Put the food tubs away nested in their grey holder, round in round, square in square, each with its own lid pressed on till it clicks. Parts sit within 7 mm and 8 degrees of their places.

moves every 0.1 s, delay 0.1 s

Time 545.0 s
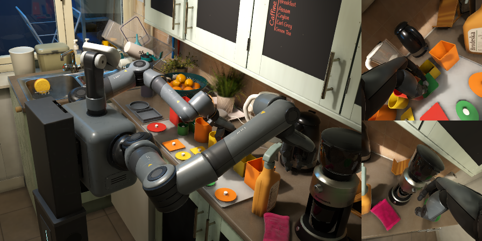C527 R590653484500600501600499504008t517529623i525563625m506544575r487541566e498640436 L551691583501600500405501467002t517466623i525440625m506456565r486457557e462641641

L483477532t501494498i500506498e472487519
L481485537t501493498i499507497m500500499
L480490541500499500500r500500499
L479496545m500499499
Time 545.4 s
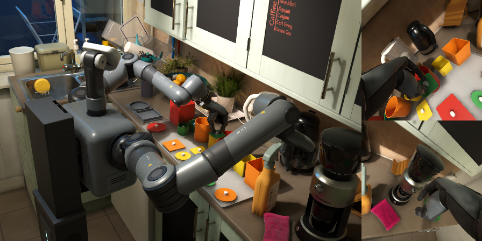C527 R590653484500600501600499504008t517529623i525563625m506544575r487541566e498640436 L543683599501600500406501466001t516466623i525441624m506456564r486457557e448638650

L480499548t502495499i500505499
L481501550500499501500i500504499r500500501
L483503550500498501500i500505499m500500501e464501512
L485504549e466500509
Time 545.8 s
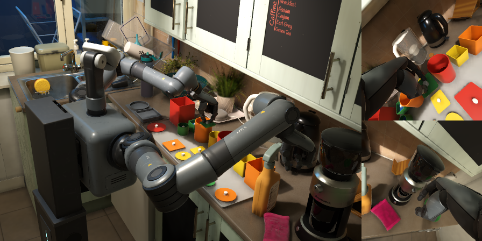C527 R590653484501600501600499504008t517529623i525563625m506544575r487541566e498640436 L536684621500600500407500464002t517466623i525440624m506455564r486457557e432640658

L486504549500499500500t501493498i499507498
L487506551t501492498i499508497r500500499
L489507552500499500500t501491497i499509497m500500499
L491508552t502489497i499510496
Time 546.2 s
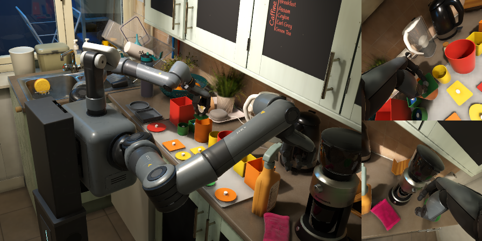C527 R590653484501600501600499504008t517529623i525563625m506544575r487541566e498640436 L531686641500600500407500464001t516465623i525441624m506455565r486457557e422641660

L493509551500499500500t503488496i499511496
L494512549e489503501
L496514544501499500500
L497518537t504489497
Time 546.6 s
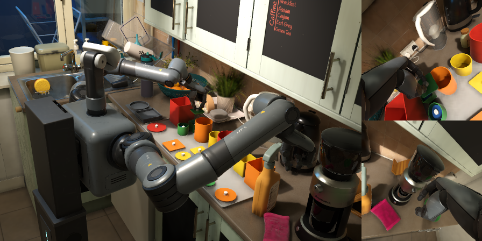C527 R590653484501600501600499504008t517529623i525563625m506544575r487541566e498640436 L529691665500600500407500462000t515465623i525441624m506455564r486457557e414644662

L498523529500499500500
L499526519
L500528511t503491497i499509497
L500524505t503492498i499508498
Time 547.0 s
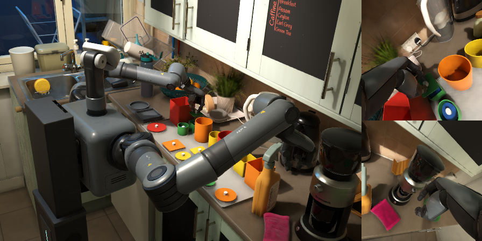C527 R590653484501600501600499504008t517529623i525563625m506544575r487541566e498640436 L528702674499600500408499462000t516465623i525441624m506455564r486457557e414648662

L500518501t503496499i500504499
L500510500m500500501r500500501
L500505500
hold
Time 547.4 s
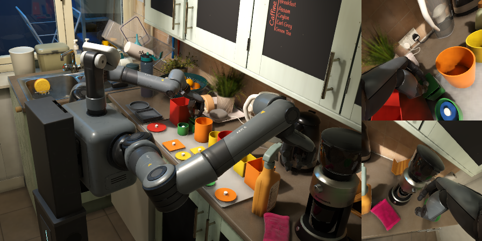C527 R590653484501600501600499504008t517529623i525563625m506544575r487541566e498640436 L529708675500600500408500462002t517466623i525440625m506455564r486457557e415651663

hold
hold
L500504500500499500500
L500508500
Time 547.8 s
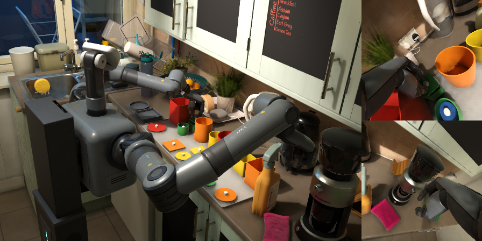C527 R590653484501600501600499504008t517529623i525563625m506544575r487541566e498640436 L529709675500600500408500461002t517466623i525440625m506455565r486457558e415651663

L500509500t501495499m500501501r500501501
L500509500
L500510500e501501500
L499511500i499506498e501501500
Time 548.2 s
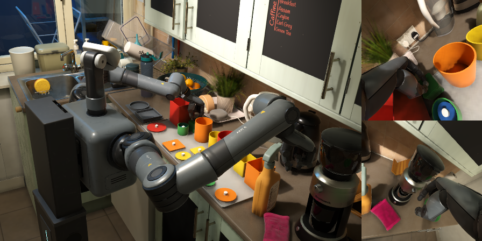C527 R589653484501600501600499504008t517529623i525563625m506544575r487541566e498640436 L529711675500600500408500461001t517466623i525441625m506456566r487458559e415652663

L499516500t501493498i499507498r500499499e501504500
L499519501t501492497i499508497m500499499
L499519501t501490497i499509497m500499498
Lt501489497i499510496r500500499
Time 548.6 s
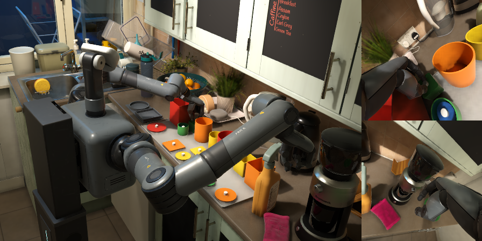C527 R589653483501600501600499504008t517529623i525563625m506544575r487541566e498641436 L529712674501600500408501461002t516466623i525441624m506455564r486457557e415652663

Lt502488497i499511496
hold
L499518502
L499512502
L499505502
L499502502
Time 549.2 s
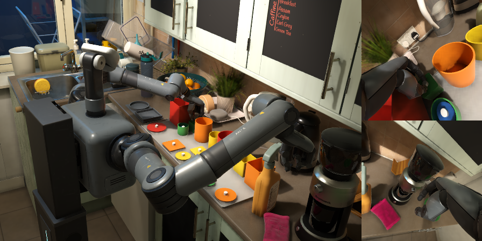C527 R589653483501600501600499504008t517529623i525563625m506544575r487541566e498641436 L529712674500600500408500461001t516465623i525441624m506455564r486458557e415652663

L499499501
L499491500
L500481500t502491497i499509497
L500472500t502495499i499505499
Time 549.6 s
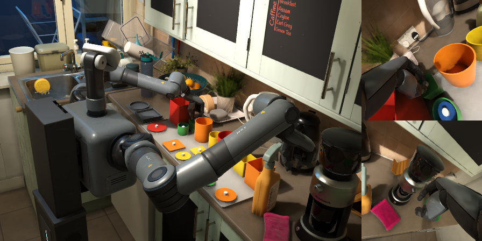C527 R590653484501600501600499504008t517529623i525563625m506544575r487541566e498641436 L529709675500600500408500461000t515465623i525441624m506455564r486458557e415651663

L500469499t503496499i500504499
L501466498500500499500m500500501r500500501
L502466496t502496499e501486498
L504467492m500501502
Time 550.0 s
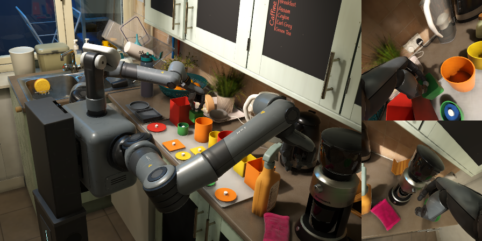C527 R590653484501600501600499504008t517529623i525563625m506544575r487541566e498641436 L529694674501600500408501461002t516465623i525440625m506455564r486458558e414645662

L507469487
L510474482
L513478479
L515483474
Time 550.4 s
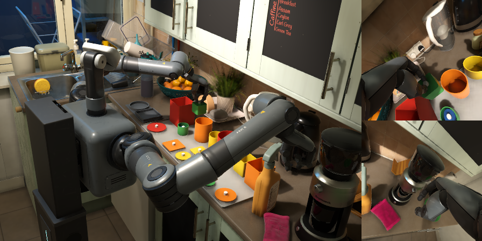C527 R590653484501600501600499504008t517529623i525563625m506544575r487541566e498640436 L533682667501600500408501461001t516466623i525440625m506456566r486457558e418642661

L517487470
L519490465e521494496
L522491461e525492494
L523494459500499500500e529493492
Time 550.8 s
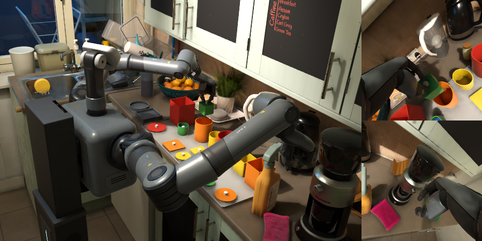C527 R590653484501600501600499504008t517529623i525563625m506544575r487541566e498640436 L541677651501600500408500461001t516466623i525440625m506456566r486457558e428639659

L525495457
L525495456
L525496455
L525497456
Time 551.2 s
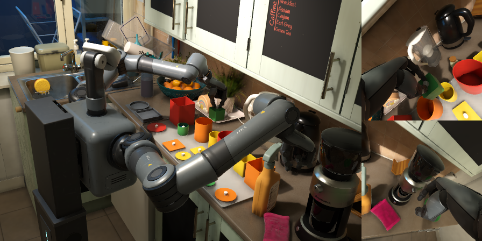C527 R590653484501600501600499504008t517529623i525563625m506544575r487541566e498640436 L551675632500600500408500460001t516466623i525440625m506456566r487457558e442638654

L525497456e533494481
L524497456e533493478
L524498456e532496476
L525501456e533498473
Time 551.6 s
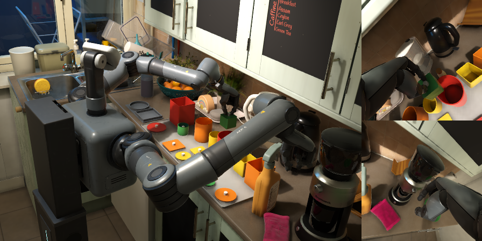C527 R590653484501600501600499504008t517529623i525563625m506544575r487541566e498640436 L561674612500600500408500460001t516466623i525440625m506456566r486457558e456635644

L525502456
L523504459
L521508463500499499500
L517513470
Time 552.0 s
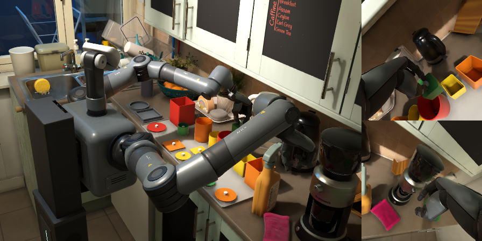C527 R590653484501600501600499504008t517529623i525563625m506544575r487541566e498640436 L571676594500600500409500459001t516466623i525440625m506456566r487457558e469636631

L513518477t501495498i500506498
L508523485i500505498e510507489
L505525491t501495499
L502522496
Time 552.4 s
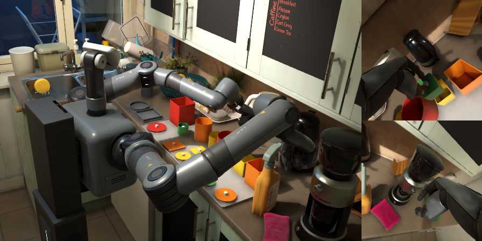C527 R590653484501600501600499504008t517529623i525563625m506544575r487541566e498640436 L576686586501600500409501459001t516466623i525441624m506456566r486457558e474640625

L500518499
L499510500
L499504501
hold
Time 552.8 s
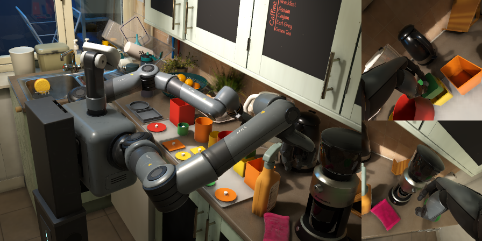C527 R590653484501600501600499504008t517529623i525563625m506544575r487541566e498640436 L576691586501600500409501459001t516466623i525441624m506456566r486457558e474642625

L500500500
hold
hold
hold
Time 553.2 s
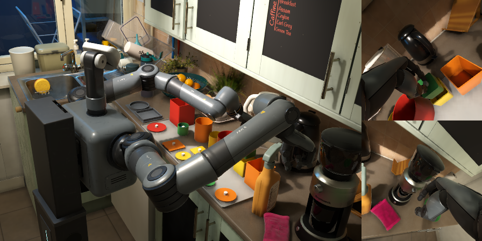C527 R590653484501600501600499504008t517529623i525563625m506544575r487541566e498640436 L576691586501600500409501459001t516466623i525441624m506456566r486457558e474643625

L499500500
L499502500500501500500
L498505500500502500500
L498509499500502500500
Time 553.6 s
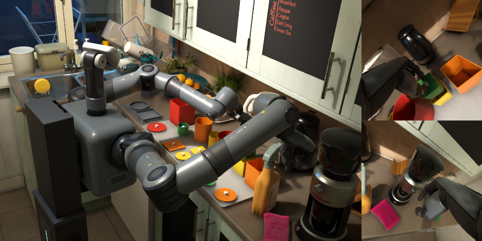C527 R590653484501600501600499504008t517529623i525563625m506544575r487541566e498640436 L575692585501600500408501460001t516466623i525441624m506456566r486457558e474643626

L499514500
L499520500
L500525500
L500528500e503511499
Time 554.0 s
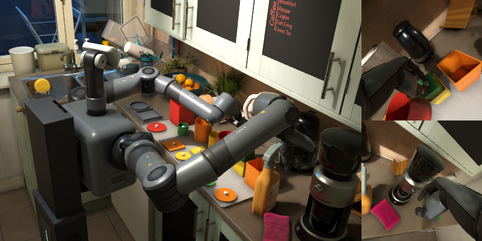C527 R590653484501600501600499504008t517529623i525563625m506544575r487541566e498640436 L575700585501600500408501461001t516466623i525441624m506456566r486457558e474647627

L500528501e502509499
L500522501500500500500
L500515501
L500508500
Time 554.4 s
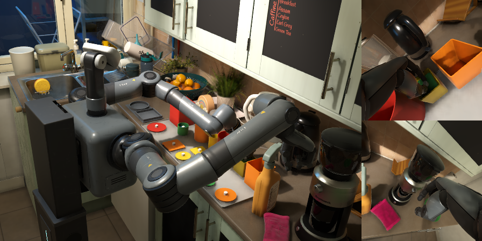C527 R590653484501600501600499504008t517529623i525563625m506544575r487541566e498641436 L575710586501600500408501461001t516466623i525441624m506456566r487457558e475651626

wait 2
Lt502493498i500506498m500499499
Lt502492498i500508498r500500499
Lt501496499i500504499
Lt500501500i500500499m500501501r500500501
Li500499500r500500501
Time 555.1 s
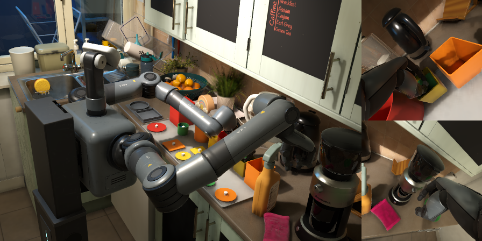C527 R590653484501600501600499504008t517529623i525563625m506544575r487541566e498641436 L575711586501600500408501461001t516465623i525440625m506455565r486457557e475651626

Lt500502500i500499500
L500498500i500499500
L500494500
L500490500
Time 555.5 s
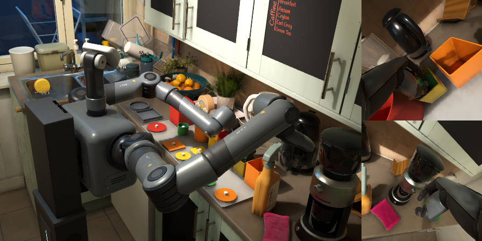C527 R590653484501600501600499504008t517529623i525563625m506544575r487541566e498641436 L575710586501600500408501461004t515467623i525439624m506456566r487457558e475651626

L499487500t501502500m500500503r500501503
L499489500m500500506r500501505
L500494501m500500506r500502506
Lm500500505r500501505
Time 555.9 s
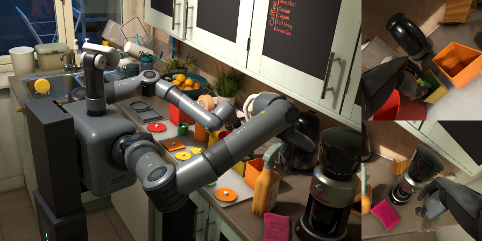C527 R590653484501600501600499504008t517529623i525563625m506544575r487541566e498641436 L575706585501600500408501461005t516469623i525438624m506456571r487459563e475649627

Li500500501m500500503
L500500500m500500502r500500502
hold
hold
L500496500t500502501i500498500
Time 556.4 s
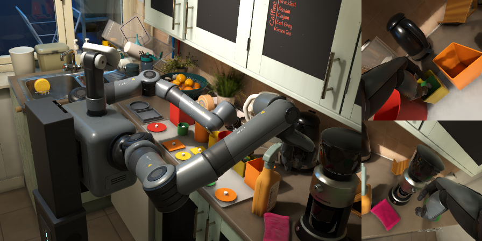C527 R590653484501600501600499504008t517529623i525563625m506544575r487541566e498641436 L575706586501600500408501461005t516469623i525438625m506456574r487460566e475649627

L499492499
L494492497500502500500
L488495493500505500500
L478498487500509500500
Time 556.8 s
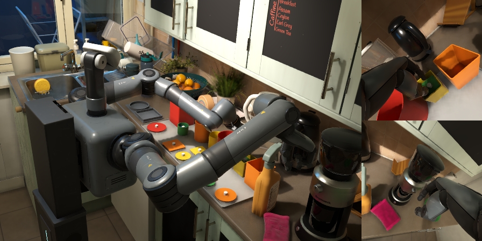C527 R590653484500600501600499504008t517529623i525563625m506544575r487541566e498641436 L573703584501600500407501464008t516471624i525436625m506456574r487460566e473648628

L469502481500512500500e487494517
L464506478500514500500
L463509477500514501500
L463513478500514501500
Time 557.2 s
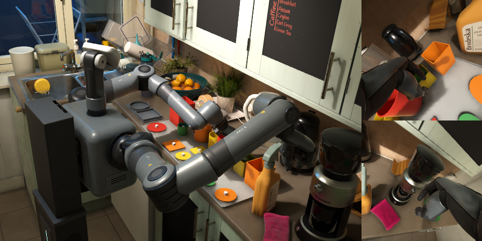C527 R590653484501600501600499504008t517529623i525563625m506544575r487541566e498640436 L558705575501600500401501483008t516471624i525436625m506456574r487460566e467647636

L463515478500515501500e488504514
L463516478500514501500e490503511
L466516479500513501500e492505509
L475516484500510501500e496508505
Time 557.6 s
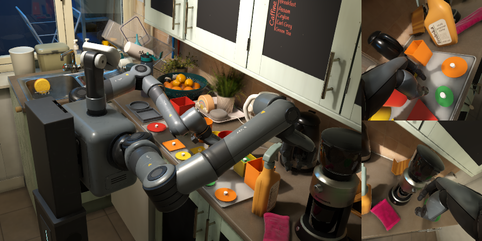C527 R590653484500600501600499504008t517529623i525563625m506544575r487541566e498640436 L542712566501600501400501504008t516471624i525436625m506456574r487460566e463649641

L485516490499506501500e498508503
L493513496499503500500
L498510499500501500500
L500505500
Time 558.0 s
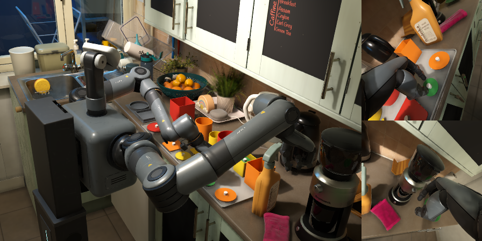C527 R590653484500600501600499504008t517529623i525563625m506544575r487541566e498640436 L538717564501600500401501511008t516471624i525436625m506456574r487460566e463652642

L500503500
hold
hold
hold
L500506501
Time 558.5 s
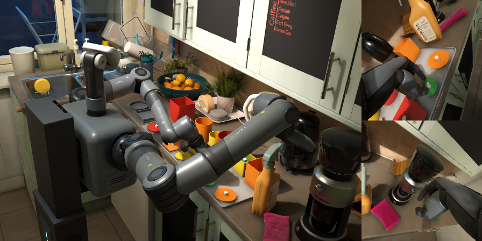C527 R590653484501600501600499504008t517529623i525563625m506544575r487541566e498640436 L538718564500600500401500510008t516471624i525436625m506456574r487460566e463653642

L500511501
L500511500
L500509500
L500505500
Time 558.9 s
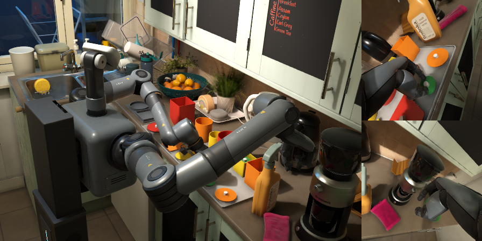C527 R590653484501600501600499504008t517529623i525563625m506544575r487541566e498640436 L538722564501600500401501510009t516471624i525437625m506456574r487460566e463655642

hold
Lt501500499
hold
Lt501495500i500504500
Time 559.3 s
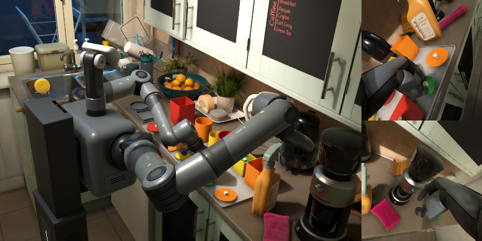C527 R589653484501600501600499504008t517529623i525563625m506544575r487541566e498640436 L538722564501600500401501510009t516472624i525437625m506456574r487460566e463655642

L499502501i500505500
L499500501i499506500
Lt500499500i499507500
Lt500498499i500504499
